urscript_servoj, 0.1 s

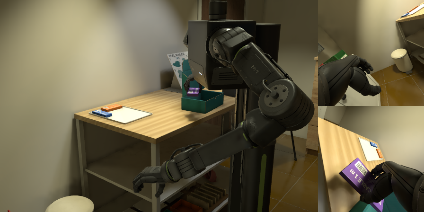R joints -66 -13 79 133 -99 60 131, 7 -479 946, -5 -17 -98, 95 -31 0, 52, tips 13 6 105, 18 71 105, 4 71 105, -10 71 102, -23 67 91. L joints -26 73 -25 114 -50 2 107, 339 269 816, 16 -28 -95, -81 51 -29, 44, tips 13 -11 105, 18 -68 105, 3 -68 106, -10 -68 102, -23 -69 92. Torso joints 782. Base. Camera 436 1153 1339, -14 -95 -27, -99 15 -1
servoj([-1.1590, -0.2278, 1.3739, 2.3165, -1.7202, 1.0524, 2.2885]) # right
rq_move(89) # right
set_thumb([0.013, 0.006, 0.105]) # right
set_index([0.018, 0.071, 0.105]) # right
set_middle([0.004, 0.071, 0.105]) # right
set_ring([-0.010, 0.071, 0.102]) # right
set_little([-0.023, 0.067, 0.091]) # right
servoj([-0.4467, 1.2730, -0.4343, 1.9938, -0.8777, 0.0371, 1.8663]) # left
rq_move(116) # left
set_thumb([0.013, -0.011, 0.105]) # left
set_index([0.018, -0.068, 0.105]) # left
set_middle([0.003, -0.068, 0.106]) # left
set_ring([-0.010, -0.068, 0.102]) # left
set_little([-0.023, -0.069, 0.092]) # left
set_torso([0.782])
set_base([0.000, 0.000, 0.0000])

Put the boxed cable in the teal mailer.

servoj([-1.1469, -0.2446, 1.4760, 2.1468, -1.6296, 1.0883, 2.1828]) # right
rq_move(136) # right
set_thumb([0.012, 0.027, 0.103]) # right
set_index([0.018, 0.060, 0.104]) # right
set_middle([0.003, 0.065, 0.104]) # right
set_ring([-0.011, 0.069, 0.102]) # right
set_little([-0.023, 0.068, 0.091]) # right
servoj([-0.4435, 1.2734, -0.4384, 1.9936, -0.8781, 0.0356, 1.8667]) # left
rq_move(115) # left
